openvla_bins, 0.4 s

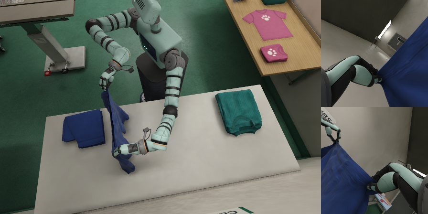R -292 -94 781, -33 83 46, -44 29 -85, 0, tips 14 31 105, 19 42 105, 3 36 104. L -199 207 658, -73 47 49, 61 15 77, 0, tips 16 -32 105, 19 -44 106, 4 -34 103. Base. Camera 1147, 0 -37 -93

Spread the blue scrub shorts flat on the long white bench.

147 110 138 128 127 126 0 128 128 128 128 128 128 128 128 128 148 109 138 128 130 131 0 128 128 128 128 128 128 128 128 128 128 128 128
